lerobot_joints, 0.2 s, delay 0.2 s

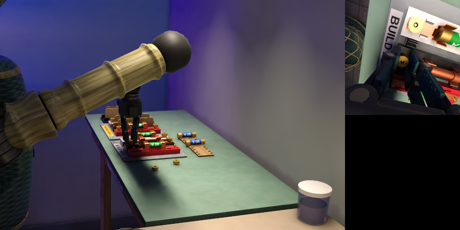R joints 113 1 70 97 -67 -70 3, 606 250 58, 0 -1 -100, 99 -10 0, 18. Torso joints 563. Base. Camera -19 -1398 621, 42 87 -26, 90 -43 3
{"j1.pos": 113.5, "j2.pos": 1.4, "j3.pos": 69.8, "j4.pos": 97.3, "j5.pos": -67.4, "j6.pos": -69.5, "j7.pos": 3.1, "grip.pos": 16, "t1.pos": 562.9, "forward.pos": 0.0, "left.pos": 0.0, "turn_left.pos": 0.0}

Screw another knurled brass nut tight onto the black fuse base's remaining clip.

{"j1.pos": 118.9, "j2.pos": -1.0, "j3.pos": 64.1, "j4.pos": 97.4, "j5.pos": -61.6, "j6.pos": -63.8, "j7.pos": 50.9, "grip.pos": 0, "t1.pos": 563.9, "forward.pos": 0.1, "left.pos": 0.0, "turn_left.pos": 0.0}
